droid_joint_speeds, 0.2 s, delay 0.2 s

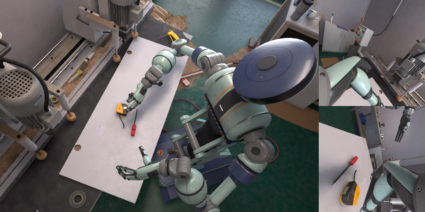R joints -1 57 -7 138 -139 52 152, 474 -255 129, 65 -18 -74, 42 90 14, 94, tips 15 -8 124, 24 100 126, 6 102 126, -10 40 66. L joints 43 25 -22 128 32 -87 95, 565 92 323, 37 -78 -50, -89 -44 4, 96, tips 15 12 123, 21 -106 124, 4 -106 125, -13 -107 122. Torso joints 316. Camera 642 314 1238, -26 -40 -88, -94 32 13

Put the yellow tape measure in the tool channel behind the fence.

[0.03, 0.00, -0.01, 0.00, 0.00, 0.01, 0.01, 0.02, 0.000, 0.000, 0.000, 0.000, 0.000, 0.000, 0.000, 0.000, 0.000, 0.000, 0.000, 0.000, 0.02, -0.02, 0.01, -0.01, 0.00, -0.02, -0.01, 0.00, 0.000, 0.000, 0.000, 0.000, 0.000, 0.000, 0.000, 0.000, 0.000, 0.000, 0.000, 0.000, -0.054]
